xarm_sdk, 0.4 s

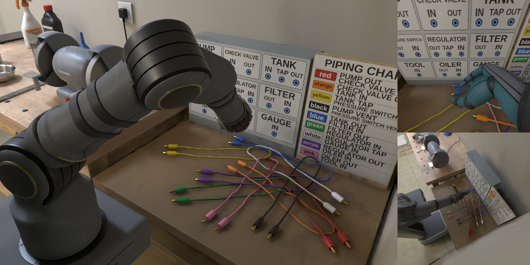R 553 -45 118, 25 66 -70, 93 -36 0, 16, tips 13 19 104, 13 59 105, 5 37 62. Base. Camera -119 -434 550, 69 51 -51, 59 -81 -1
arm.set_servo_cartesian([553.5, -45.3, 117.5, -179.8, -45.2, 69.0])
arm.set_gripper_position(165)
arm.move_thumb(12.6, 19.4, 104.5)
arm.move_index(13.2, 58.9, 105.0)
arm.move_middle(5.4, 36.5, 62.1)
base.move(0.0, 0.0, 0.0)

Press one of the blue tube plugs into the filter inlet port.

arm.set_servo_cartesian([565.4, -51.5, 108.4, -181.4, -45.3, 72.7])
arm.set_gripper_position(167)
arm.move_thumb(12.7, 19.3, 104.5)
arm.move_index(13.2, 59.2, 105.1)
arm.move_middle(5.5, 36.4, 61.3)
base.move(0.1, 0.1, 0.0)
